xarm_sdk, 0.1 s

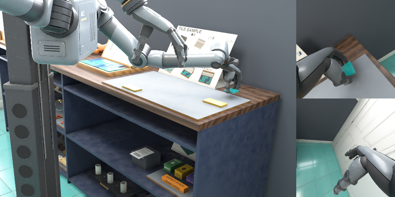R 432 -388 332, 0 -1 -100, 100 0 0, 96, tips 17 -13 122, 29 106 123, 6 107 125, -18 107 121. L 706 323 53, 0 -1 -100, -63 -78 0, 44, tips 16 -17 124, 26 -77 124, 6 -77 125, -13 -41 58. Base. Camera 519 -1262 528, -12 94 -33, 99 13 3
right.set_servo_cartesian([432.0, -387.9, 332.4, -179.9, 0.5, 90.0])
right.set_gripper_position(850)
right.move_thumb(16.9, -12.7, 121.9)
right.move_index(29.1, 106.0, 123.5)
right.move_middle(5.6, 107.0, 124.6)
right.move_ring(-18.0, 106.8, 121.1)
left.set_servo_cartesian([706.4, 322.8, 53.2, 179.8, -0.3, -38.8])
left.set_gripper_position(386)
left.move_thumb(16.4, -17.2, 123.6)
left.move_index(26.3, -77.4, 124.5)
left.move_middle(5.6, -77.1, 124.7)
left.move_ring(-13.4, -41.3, 57.8)
base.move(0.0, 0.0, 0.0)

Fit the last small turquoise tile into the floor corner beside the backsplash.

right.set_servo_cartesian([430.8, -387.5, 333.0, -180.0, 0.6, 90.0])
right.move_thumb(16.8, -12.7, 121.9)
left.set_servo_cartesian([664.0, 350.1, 68.0, 179.7, -0.2, -38.8])
left.set_gripper_position(253)
left.move_thumb(17.0, -28.4, 121.7)
left.move_index(26.4, -72.5, 123.9)
left.move_middle(5.6, -71.1, 123.6)
left.move_ring(-13.3, -41.5, 57.3)
